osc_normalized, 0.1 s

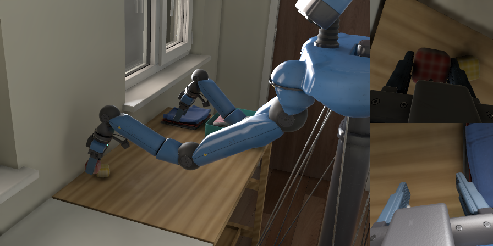R 677 -276 104, 40 1 -91, 10 -99 3, 77. L 749 309 83, 30 10 -95, 31 -95 0, 56. Base. Camera -154 1469 875, 39 -84 -39, -90 -43 4

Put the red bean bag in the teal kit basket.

[0.000, 0.000, 0.000, 0.000, 0.000, 0.000, -0.63, -0.077, -0.016, 0.043, 0.011, -0.037, -0.012, -0.13, 0.000, 0.000, 0.000]
